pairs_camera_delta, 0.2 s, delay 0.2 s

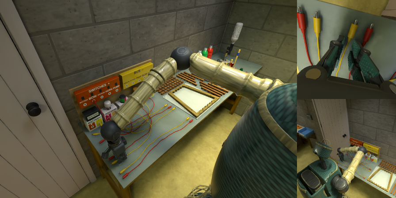R -148 307 799, 6 74 67, -61 -50 61, 20. Camera 762, 1 -78 -63

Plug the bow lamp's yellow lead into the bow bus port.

position x=+0 y=+2 z=+2 rotation rx=+0.4 ry=+0.2 rz=-0.2 grip=-19
